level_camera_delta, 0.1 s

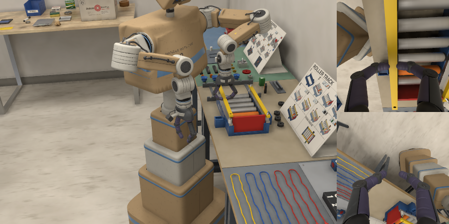R 23 810 1187, 0 100 0, -63 0 77, 27, tips 0 -22 146, 0 21 147. L 238 887 1617, 0 100 2, 100 0 6, 12, tips 0 15 129, 0 -14 130. Base. Camera 995, -3 50 86, 100 5 0

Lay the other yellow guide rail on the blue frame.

R500500500500500500501t500500500 L498501501500500500488t500486491i500522485 B500500500
